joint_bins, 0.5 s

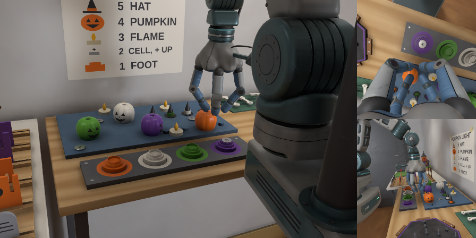R joints -89 87 12 123 0 46 -71, 381 175 96, 0 -1 -100, 30 95 -1, 26, tips 0 -23 157, 22 0 157, 0 22 157, -22 0 158. Torso joints 551. Camera -353 440 377, 90 -21 -38, -21 -98 4

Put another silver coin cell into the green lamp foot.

159 88 185 61 127 139 169 42 128 128 128 128 128 128 128 128 128 128 128 128 128
